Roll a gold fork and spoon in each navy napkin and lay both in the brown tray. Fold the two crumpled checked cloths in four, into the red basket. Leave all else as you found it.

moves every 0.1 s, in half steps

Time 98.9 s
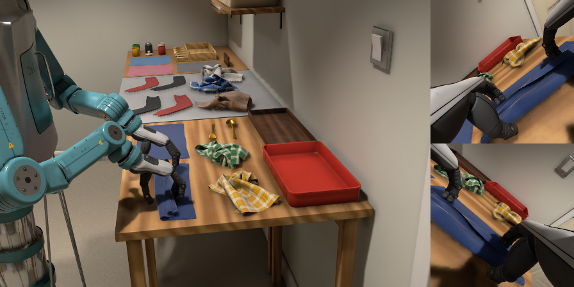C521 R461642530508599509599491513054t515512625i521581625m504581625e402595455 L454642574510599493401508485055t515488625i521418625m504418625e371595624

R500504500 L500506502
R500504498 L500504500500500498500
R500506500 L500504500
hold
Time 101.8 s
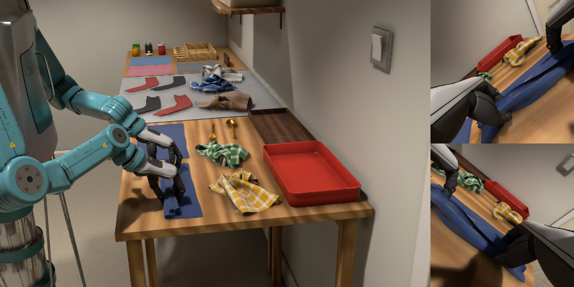C521 R463644530508599510599491513009t515539625i521565626m504561625e403595456 L457644575510599493401509485013t515463625i521442626m504428625e372595623

R500500498498500502500t500508499 Lt500496499i500504499
Lt501493498i500508499m500502500
R502500500500500500500t500506499
Rt500504498i500495499m500497499 Li499507498
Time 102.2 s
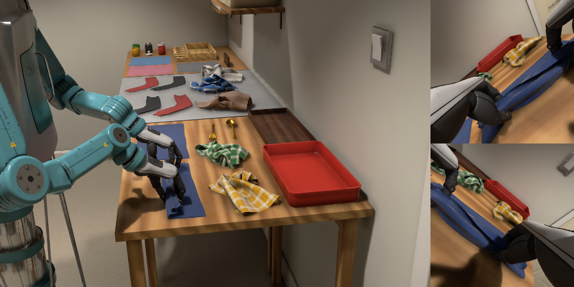C521 R463644530507599510599492513004t515544625i521565626m504562626e403595456 L457644575510599492401509485011t515462625i522443626m504430625e372595623

R500500500t501511495i500490497m500494498 Li499507498m500502500
Rt502518491i499485495m500491496 Lt500492497i499508497
Rt502518491
Rt501511496i500492498m500497499
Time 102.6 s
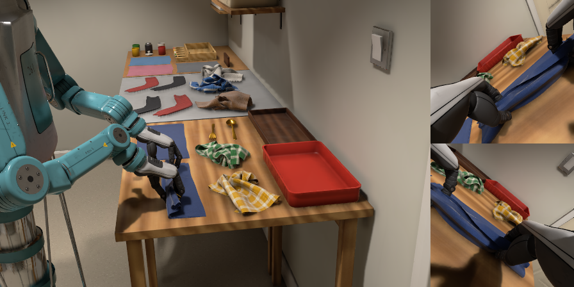C521 R463644530507599510599492513000t515548623i521560625m504558624e403595456 L457644575510599492401509485010t515462625i521443626m504431625e372595623

Rt501505498i500496499m500499500
hold
hold
R496500499t500503499i500497499m500501500 L496502501t501494498i500505498
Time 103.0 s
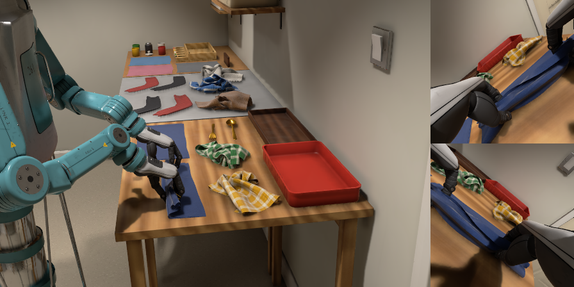C521 R463644530507599510599492513000t516547623i521560625m504558624e403595456 L457644575510599492401509485010t515462624i521443626m504431625e372595623

R492498498t500492501i500503500m500506501 L492502500t500503499i500497499m500499500
R490498498t500479502i500509501m500512501 L490502500t500512500i500487500m500498500
R492498500t500478501i500511501m500512501 L490500498t500515500i500485500
R492498500t500481500 L490500498t500514500m500498500
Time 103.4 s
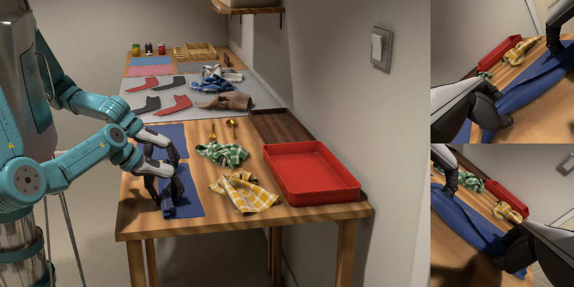C521 R461644530507599510599492513026t516529625i521569626m504569625e402595455 L455644575510599493401509485029t515474624i522431626m504429625e371595624

R490500498m500504500 L490500498t500507500
R490500498 L490500498
R490500498 L492500498
R492500498 L492500498i499500500m500500501
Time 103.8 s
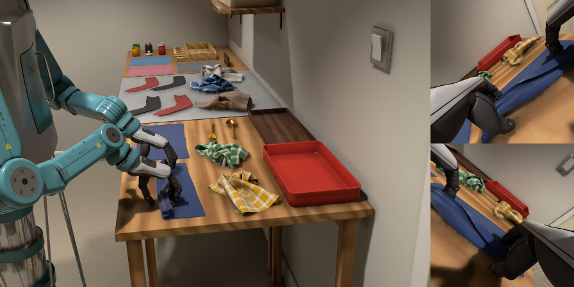C521 R459644529507599510599492513035t515522624i521571626m504572625e400595454 L453644574510599493401509485036t515478624i522428626m504427625e370595624

R492498498 L490500498
R490498498 L490500498
R490500498 L492502498
L494502499m500501500
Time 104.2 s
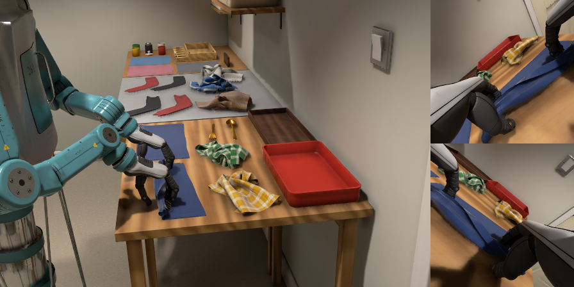C521 R457643529507599510599492513035t515522624i521571626m504572625e399595454 L451644574510599493401509485036t515478624i521428626m504427626e368595624

hold
R500500500
Lm499502499
hold
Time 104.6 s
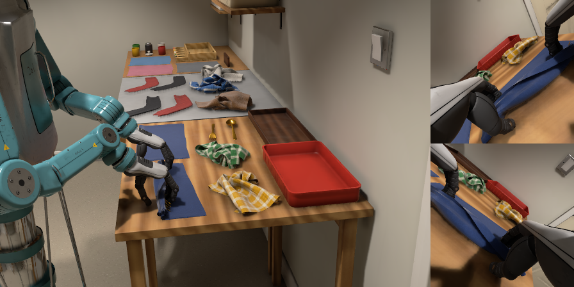C521 R457643529507599510599492513035t515522624i521571626m504572625e399595454 L451644574510599493401509485035t515478624i521428626m504428625e368595624

hold
Lm500501500
Lm501500500
Rt500494501i500506500m500506500 L502498500t500506500i500494500m501493500
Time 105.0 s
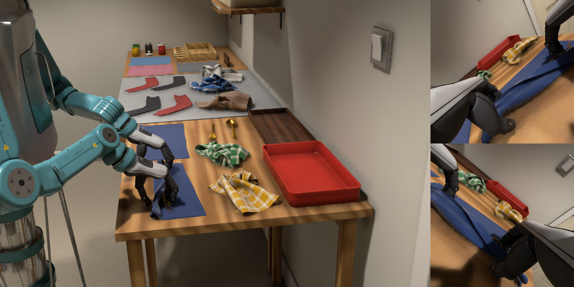C521 R457643529507599510599492513035t515522624i521572626m504572625e399595454 L451644574510599493401508485035t515478624i521428626m504429625e368595624

R502500500t500489501i500512500m500511500 L504498501t500512500i500489500m501487500
R504500501t500484500i500516499m500516500 L504498501t500517500i500484500m500481500
R506498501t500487500i500513500m500513500 L504500501m500487500
L504500501
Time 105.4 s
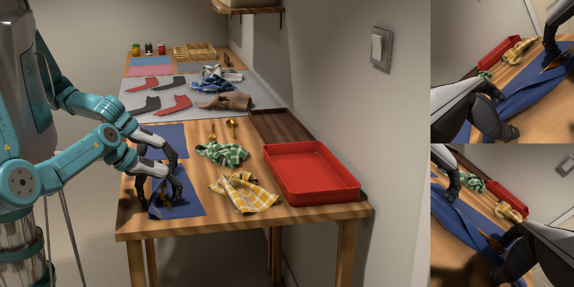C521 R458643529507599510599492513067t515506625i521588626m504588626e399595454 L451644574510599493401508485068t515494624i521412626m504411625e368595624

R504500501i500503500 L504498501m500499500
R504500501 L504498501
R506498501500500498500 L504498501
L504498501
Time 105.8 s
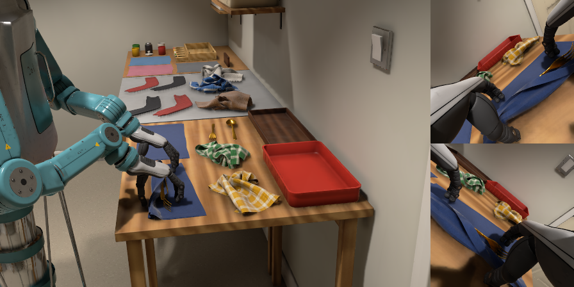C521 R459643529508599510599491513070t515504625i521589626m504590625e400595454 L452643574510599492401508485070t515496624i521411626m504411625e369595624

R504500501 L504500501
R504500501 L504500501e507496504
R504500501 L504498501
R504500503 L504498501
